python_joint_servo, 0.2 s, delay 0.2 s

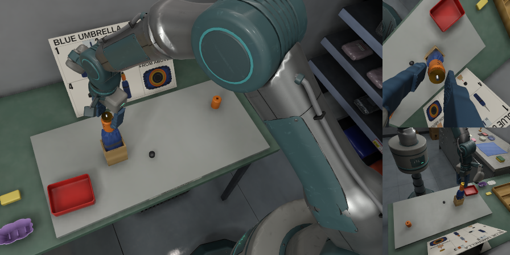R joints -8 46 91 1 31 85, 679 98 282, 19 4 -98, 96 20 20, 41. Torso joints 398. Base. Camera 218 310 1015, 30 -43 -85, -69 -71 12
arm.servo_j([-0.145, 0.806, 1.592, 0.021, 0.542, 1.489])
arm.gripper.move(0.041)
torso.move(0.398)
base.move(0.000, 0.000, 0.000)

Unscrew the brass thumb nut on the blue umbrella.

arm.servo_j([-0.189, 0.828, 1.546, -0.269, 0.651, 2.618])
